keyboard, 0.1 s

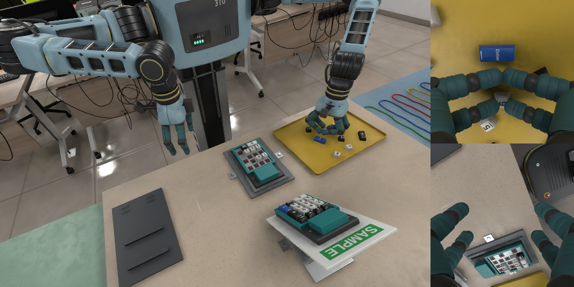R -145 408 425, 0 100 0, 4 0 100, 70, tips 19 -43 131, 19 43 131, -19 43 131, -19 -43 131. L 284 534 518, -11 99 -13, -76 0 64, 0, tips 19 7 108, 19 -7 108, -19 -11 109, -19 10 109. Base. Camera 543, -9 72 69, 99 13 0

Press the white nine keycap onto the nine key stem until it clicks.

L> a1 r8 q1 middle 0 1 0
